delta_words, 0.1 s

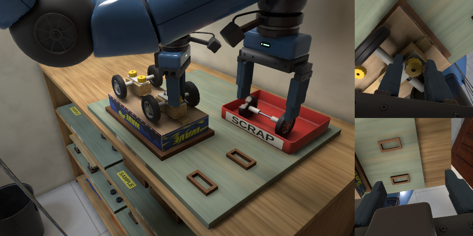R 153 232 434, 0 100 0, 60 0 -80, 94. L -11 304 602, 0 100 0, -29 0 -96, 35. Base. Camera 1248, -2 52 86, 100 3 0

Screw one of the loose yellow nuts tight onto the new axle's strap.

R right 0 L up 1 tipaway 0 close 16 B500500500
